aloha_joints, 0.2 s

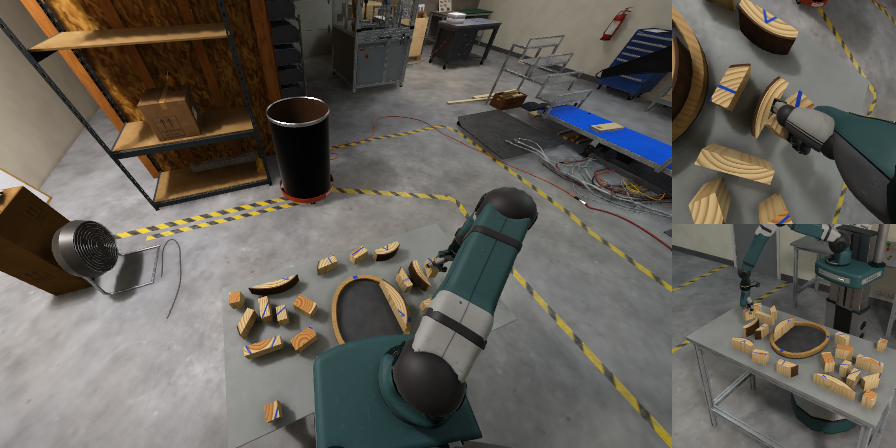R joints 42 61 91 28 -38, 409 -330 115, -60 4 -80, 80 -6 -60, 0, tips 66 84 79, 23 52 77, 5 52 80. Torso joints 847. Base. Camera 17 163 976, 65 -8 -76, -12 -99 0
[0.739, 1.057, 1.592, 0.483, -0.668, 0.00, 0.066, 0.084, 0.079, 0.023, 0.052, 0.077, 0.005, 0.052, 0.080, 0.847, 0.000, 0.000, 0.000]

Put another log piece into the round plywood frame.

[0.717, 0.983, 1.790, 0.373, -0.219, 0.00, 0.053, 0.089, 0.076, 0.022, 0.052, 0.076, 0.005, 0.052, 0.080, 0.847, 0.000, 0.000, 0.000]
